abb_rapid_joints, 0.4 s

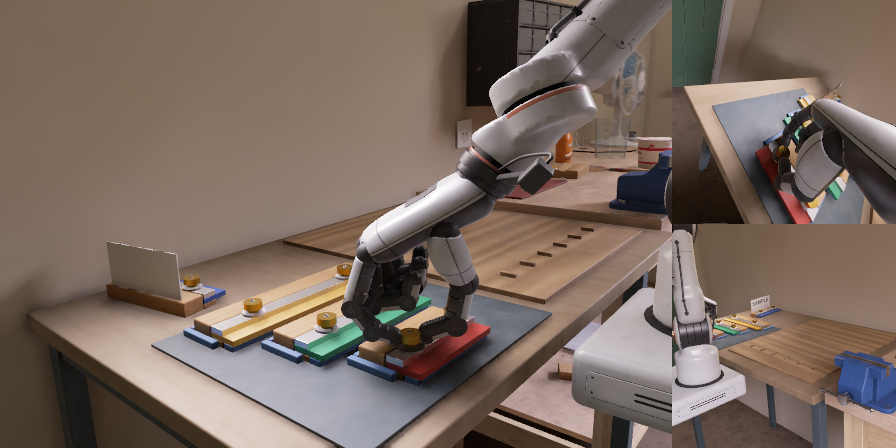R joints -68 -10 138 -58 36 68, 306 382 34, 0 -1 -100, 87 50 -1, 6, tips 18 46 155, 30 84 157, 9 63 98, -14 58 88, -31 58 79. Torso joints 435. Camera -38 858 317, 67 -71 -24, -73 -68 -4
MoveAbsJ [-68.0,-10.2,138.3,-58.3,35.6,67.5], vmax, fine, tool0;
g_MoveTo 5.9;
Set_thumb [18.4,46.0,155.4];
Set_index [30.2,83.6,156.6];
Set_middle [9.1,62.8,98.3];
Set_ring [-13.9,58.0,88.1];
Set_little [-30.6,58.1,79.4];
Set_torso [434.8];

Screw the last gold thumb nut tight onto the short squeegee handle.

MoveAbsJ [-68.1,-10.1,138.3,-58.4,35.7,67.5], vmax, fine, tool0;
g_MoveTo 10.7;
Set_thumb [25.0,42.0,154.3];
Set_index [25.4,88.4,156.3];
Set_middle [9.1,62.8,97.7];
Set_ring [-13.9,58.0,87.8];
Set_little [-30.1,58.1,79.0];
